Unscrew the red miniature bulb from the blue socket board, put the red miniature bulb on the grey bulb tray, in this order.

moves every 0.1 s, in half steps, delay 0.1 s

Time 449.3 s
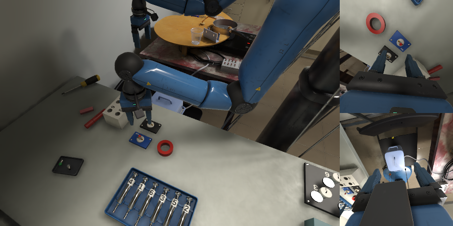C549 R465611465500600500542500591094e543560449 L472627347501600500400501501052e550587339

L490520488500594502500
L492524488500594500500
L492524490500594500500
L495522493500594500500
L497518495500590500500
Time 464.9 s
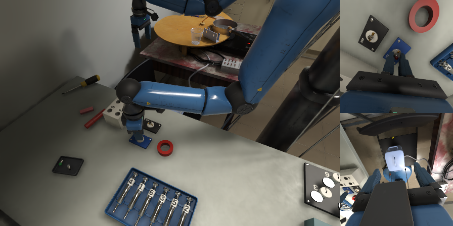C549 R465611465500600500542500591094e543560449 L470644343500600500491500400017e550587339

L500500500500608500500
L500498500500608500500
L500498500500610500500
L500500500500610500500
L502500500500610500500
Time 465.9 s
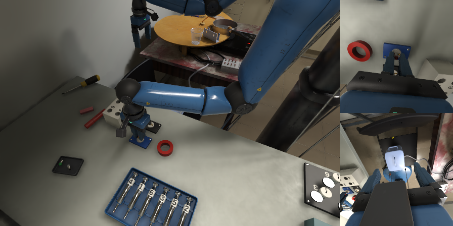C549 R465611465500600500542500591094e543560449 L470644343500600500418500557017e549587339

L500500500500608500500
L500500500502602500500
L500498500502564500500
L500500500500522500495
L500500500500502500497
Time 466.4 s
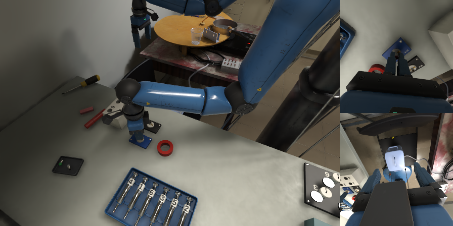C549 R465611465500600500542500591094e543560449 L470644343500600500485500599011e549587339

hold
L500500500500500500497
hold
hold
L500500500500454500500
L500500500500406500500
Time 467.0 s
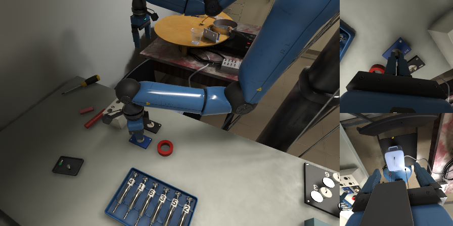C549 R465611465500600500542500591094e543560449 L470644343500600500480500598010e549587339

L500500500500390500500
L500500500500390500500
L502500500498392500500
L502500500498392500500
L502500500500390500500
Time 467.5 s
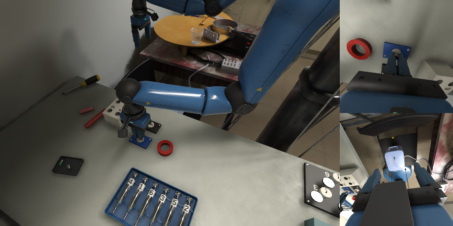C549 R465611465500600500542500591094e543560449 L470644343500600500406500533010e550587339

L502500500500390500500
L502500500500390500500
L502500500500390500500
L502500500500390500500
L502500500500390498500
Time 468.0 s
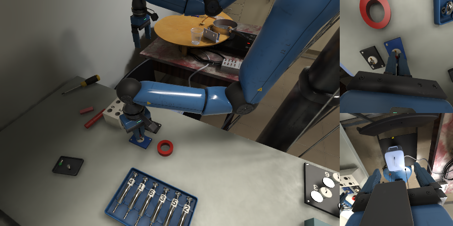C549 R465611465500600500542500591094e543560449 L470644343499600500424499435010e550587339

L502500500500390498500
L502500500500392500500
L502500500500392500500
L502500500502390500500
L502500500502390500500
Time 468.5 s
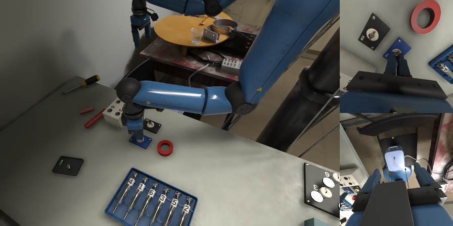C549 R465611465500600500542500591094e543560449 L470644343500600499518500402010e550587339

L502500500500390498500
L502500500500390498500
L502500500500390500500
L502500500500390500500
L502500500500390500500
